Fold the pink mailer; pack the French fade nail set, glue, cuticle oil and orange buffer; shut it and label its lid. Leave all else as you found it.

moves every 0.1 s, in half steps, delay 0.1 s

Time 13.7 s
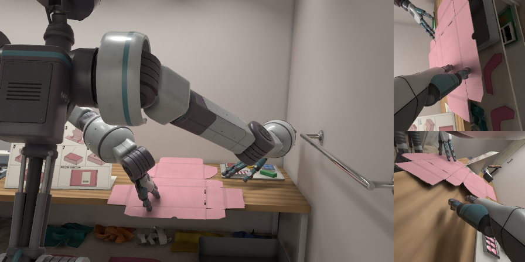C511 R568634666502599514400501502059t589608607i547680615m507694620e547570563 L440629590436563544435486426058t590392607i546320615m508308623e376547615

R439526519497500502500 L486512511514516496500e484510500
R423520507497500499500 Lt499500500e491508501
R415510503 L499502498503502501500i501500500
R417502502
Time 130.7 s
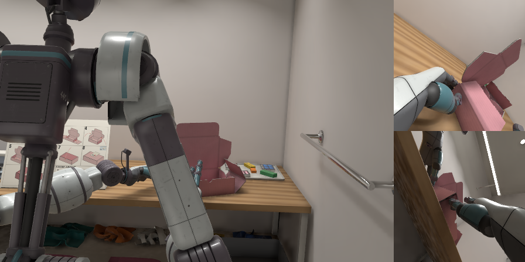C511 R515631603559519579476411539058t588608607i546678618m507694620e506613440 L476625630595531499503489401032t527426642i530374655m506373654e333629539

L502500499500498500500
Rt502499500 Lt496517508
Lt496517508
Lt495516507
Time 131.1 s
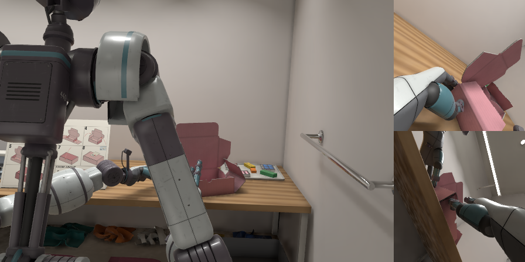C511 R515632603558519579476411539058t589608607i546678618m507694620e507613440 L476625630595531500504489401051t524446650i530375655m506374654e334629537

Re501500502 Lt499503502
Re521494508 Lt501496499
Re530492510 Lt502493498
Lt502491497
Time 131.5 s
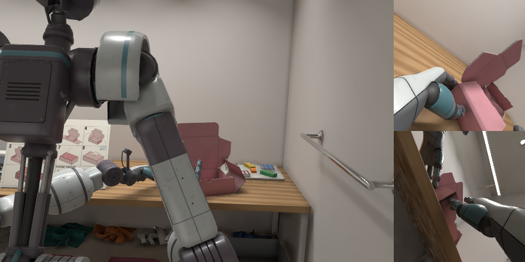C511 R515632603558519579476411539058t589608607i546678618m507694620e509612441 L476625630595531500504489401059t521454654i530375655m506374654e334629537

Lt503490496
Lt503490496
R500500500500500500500 L500500500t503491496
Lt503492496
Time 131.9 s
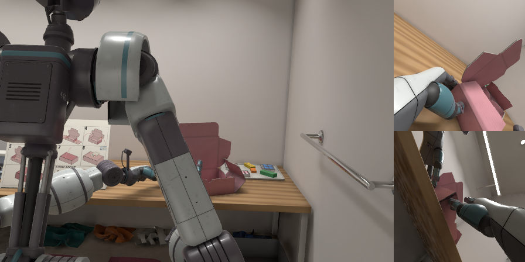C511 R515631603559519579476411539058t588608607i546678618m507694620e512611441 L476625630595531500504489401050t523445650i530375655m506374654e334630537

Rt502499500 Lt503493496
Rt502499500
hold
R498498501496500498500
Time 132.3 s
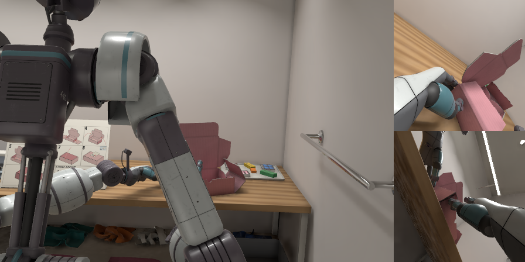C511 R515632603558519579476411539058t589608607i546678618m507694620e512611441 L476625630595531500504489401043t525439647i530376655m506374655e334629537

R502490503484498493500
R503482505473496491500 L503500498
R502478508469496488500 L504500495
R502480508468494487500e458504474 Lt498511506
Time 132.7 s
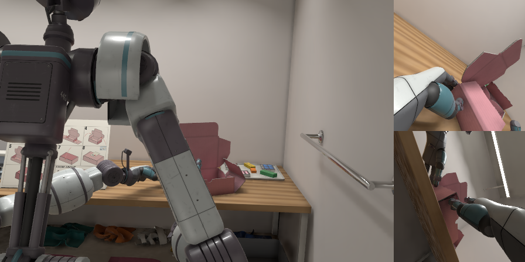C511 R516630604557526578471418549058t589608607i546678618m507694620e513609439 L476625630595531500504489401043t525437646i530375655m506374654e334629537

R502482508468494487500e433518478 L504500495t497516507
R501482509470494490500e397536485 Lt496519507
R500482507477496493500e425530496 Lt498508503
R499484505482498494500t503497501e485508502 Lt500498500
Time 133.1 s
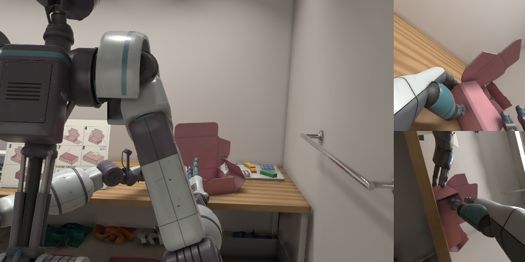C511 R516626605555538574461433563058t589608607i546679618m507694620e502611434 L476625630595531501504489401061t522454653i530374655m506373654e334629537

Re516498504 Lt502493499
Re514498503 Lt502494498
R501502502499502498500t499500500e499502503 Lt501495498
R499500503499502498500e495504503 Lt501494497
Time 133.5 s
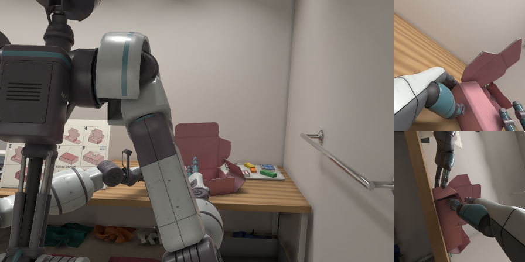C511 R517625605555541573459438567059t590607607i546679618m507694620e502611434 L476625630595531501504489401056t523450652i530374655m506373654e335630537

Re497504502 Lt501495497
Rt500501500 Lt502495497
Lt502495497
R500500500500500500500t500501499 L500500500500500500500t502494497
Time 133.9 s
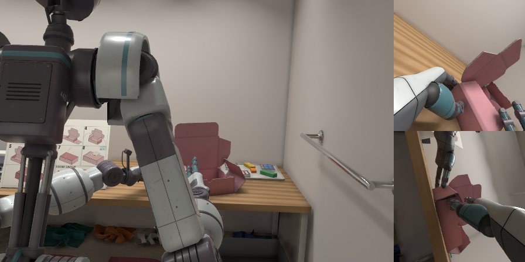C511 R516625605555542573459438567059t589607608i546679618m507694620e501611434 L476625630595531500504489401050t524444649i530374655m506373654e334630537

Lt502493496
Rt501500499 Lt499504503
Rt500501499
Rt499501499 Lt499508505
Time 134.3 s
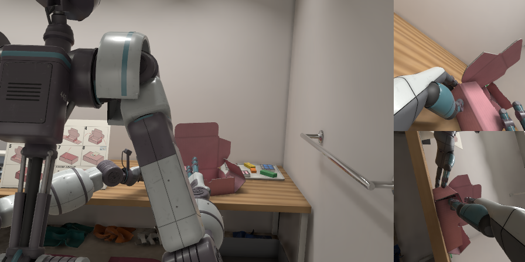C511 R517625605554542573458438566059t590607607i546679618m507694620e501611434 L476625630595531501504489401047t524442649i530375655m506374655e334630537

R499498503497502499500 Lt500506503
R500496504490502499500e600460514 L504502495t500503501
R501492506483502499500 L506502494497502499500t501498498
R502492508476500496500t498502499e655422543
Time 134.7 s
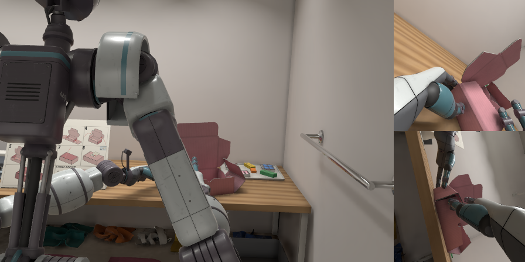C511 R517624606554545571458441569060t590607607i546679618m507694620e510608435 L476625630595531501504489401054t523449652i530375655m506374654e335630537

R501490509472498496500e644420555 L505502497500502500500t500499500
R502490511469496495500t497503499e634416566 Lt500500501
R500490512466496498500t497503499e628414579
R499488510464498499500e610420585 Lt500498499
